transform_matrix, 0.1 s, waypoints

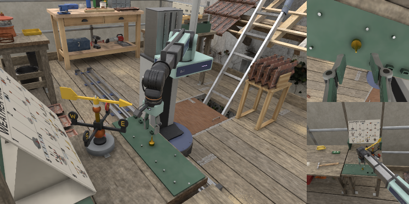R 500 -546 864, 0 0 -100, -95 -33 0, 42. Base. Camera 1090 -981 1424, -69 51 -51, 57 82 5
matrix: 0.325 -0.946 -0.001 0.500 -0.946 -0.325 0.000 -0.546 0.000 0.001 -1.000 0.864; gripper: 0.042
base: 0.000 0.000 0.000

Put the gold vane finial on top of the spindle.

matrix: 0.331 -0.944 0.002 0.502 -0.944 -0.331 0.000 -0.544 0.001 -0.002 -1.000 0.850
base: 0.001 0.000 0.000
